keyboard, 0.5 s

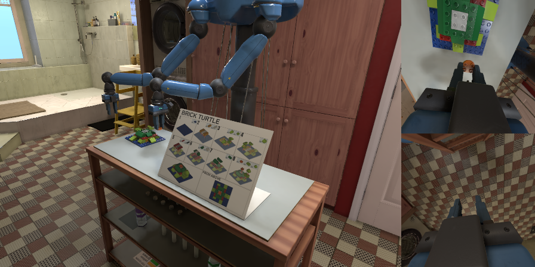R -577 457 1556, 0 100 1, -72 0 -69, 35. L -224 450 1262, 0 100 0, 72 0 70, 25. Base. Camera 554, 0 36 93, 100 0 0

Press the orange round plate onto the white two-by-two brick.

L> x11 B -1 -45 -0.1
